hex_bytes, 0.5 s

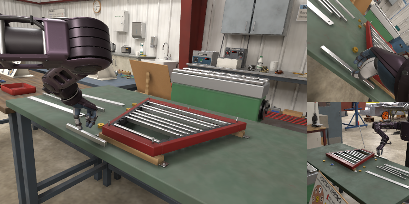R -220 293 690, 1 100 0, 59 -1 81, 21, tips 13 23 105, 20 56 106, 5 56 105, -9 33 56, -18 33 50. Base. Camera 335, 2 27 96, 100 -7 0

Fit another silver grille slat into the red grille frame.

8037FE8F7800800800BA3800800800800800800800800800800800800800800800800800800
